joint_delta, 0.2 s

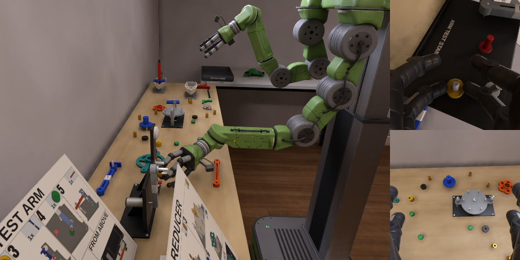R joints 5 -24 85 94 138 129 -138, 538 -221 1192, 79 0 -61, -1 -100 0, 126, tips 18 -74 147, 18 74 147, -18 74 147, -18 -74 147. L joints 0 5 15 71 95 57 74, 657 372 876, 67 70 -26, 0 35 94, 33, tips 18 24 147, 18 -24 146, -18 -16 145, -18 18 146. Torso joints 705. Base. Camera 573 1164 1375, 0 -92 -39, -100 -1 3

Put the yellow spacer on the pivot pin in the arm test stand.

Rt500500500i500500500m500500500r500500500 L500512497489499499503501t500500500i500499501m500517493r500482492 B500500500
